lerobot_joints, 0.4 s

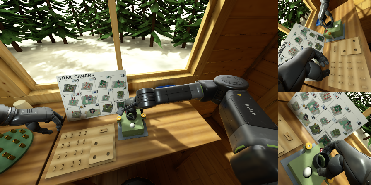R joints 92 37 -96 121 51 -70 71, 438 -51 112, 0 0 -100, 93 36 0, 49, tips 15 13 124, 24 77 125, 6 77 125, -10 42 56, -22 42 51. L joints 98 83 -90 119 109 -60 -27, 379 290 172, 0 0 -100, -51 86 0, 13, tips 15 -33 125, 24 -61 126, 7 -61 126, -10 -41 66, -22 -39 59. Torso joints 290. Base. Camera 97 -17 562, 74 -17 -65, -22 -98 1
{"right_j1.pos": 91.7, "right_j2.pos": 36.5, "right_j3.pos": -96.0, "right_j4.pos": 120.9, "right_j5.pos": 51.3, "right_j6.pos": -70.0, "right_j7.pos": 71.3, "right_grip.pos": 51, "right_thumb_x.pos": 15.1, "right_thumb_y.pos": 13.1, "right_thumb_z.pos": 124.4, "right_index_x.pos": 23.8, "right_index_y.pos": 77.5, "right_index_z.pos": 125.3, "right_middle_x.pos": 6.4, "right_middle_y.pos": 77.4, "right_middle_z.pos": 125.4, "right_ring_x.pos": -10.1, "right_ring_y.pos": 42.5, "right_ring_z.pos": 56.0, "right_little_x.pos": -21.9, "right_little_y.pos": 41.8, "right_little_z.pos": 50.8, "left_j1.pos": 97.6, "left_j2.pos": 83.0, "left_j3.pos": -90.4, "left_j4.pos": 118.7, "left_j5.pos": 108.7, "left_j6.pos": -60.5, "left_j7.pos": -27.5, "left_grip.pos": 13, "left_thumb_x.pos": 15.0, "left_thumb_y.pos": -32.9, "left_thumb_z.pos": 124.7, "left_index_x.pos": 24.2, "left_index_y.pos": -60.8, "left_index_z.pos": 125.7, "left_middle_x.pos": 6.6, "left_middle_y.pos": -60.7, "left_middle_z.pos": 125.7, "left_ring_x.pos": -10.0, "left_ring_y.pos": -40.5, "left_ring_z.pos": 66.2, "left_little_x.pos": -21.7, "left_little_y.pos": -39.4, "left_little_z.pos": 59.2, "t1.pos": 290.2, "forward.pos": 0.0, "left.pos": 0.0, "turn_left.pos": 0.0}

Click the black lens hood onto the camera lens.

{"right_j1.pos": 90.6, "right_j2.pos": 36.6, "right_j3.pos": -96.5, "right_j4.pos": 120.7, "right_j5.pos": 49.9, "right_j6.pos": -69.5, "right_j7.pos": 71.5, "right_grip.pos": 36, "right_thumb_x.pos": 17.4, "right_thumb_y.pos": 44.3, "right_thumb_z.pos": 117.2, "right_index_x.pos": 21.8, "right_index_y.pos": 61.1, "right_index_z.pos": 122.2, "right_middle_x.pos": 6.2, "right_middle_y.pos": 61.0, "right_middle_z.pos": 121.0, "right_ring_x.pos": -10.6, "right_ring_y.pos": 42.0, "right_ring_z.pos": 56.6, "right_little_x.pos": -21.5, "right_little_y.pos": 41.8, "right_little_z.pos": 50.7, "left_j1.pos": 97.6, "left_j2.pos": 83.0, "left_j3.pos": -90.4, "left_j4.pos": 118.7, "left_j5.pos": 108.7, "left_j6.pos": -60.5, "left_j7.pos": -27.5, "left_grip.pos": 13, "left_thumb_x.pos": 15.1, "left_thumb_y.pos": -33.0, "left_thumb_z.pos": 124.7, "left_index_x.pos": 24.1, "left_index_y.pos": -60.7, "left_index_z.pos": 125.8, "left_middle_x.pos": 6.6, "left_middle_y.pos": -60.7, "left_middle_z.pos": 125.7, "left_ring_x.pos": -10.1, "left_ring_y.pos": -40.6, "left_ring_z.pos": 65.6, "left_little_x.pos": -21.5, "left_little_y.pos": -39.4, "left_little_z.pos": 59.2, "t1.pos": 290.2, "forward.pos": 0.0, "left.pos": 0.0, "turn_left.pos": 0.0}
